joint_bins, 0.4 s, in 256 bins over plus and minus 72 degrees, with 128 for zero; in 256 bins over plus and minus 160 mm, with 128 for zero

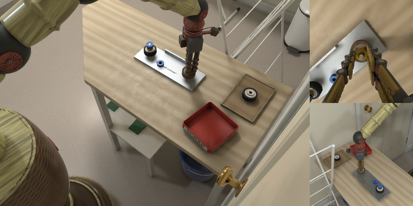R joints 9 66 -7 71 0 49 -157, 791 -120 81, 1 0 -100, -53 -85 -1, 26. Torso joints 262. Camera 184 -571 926, 37 42 -83, 71 -70 -3

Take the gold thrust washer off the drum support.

128 124 127 129 128 131 128 27 128
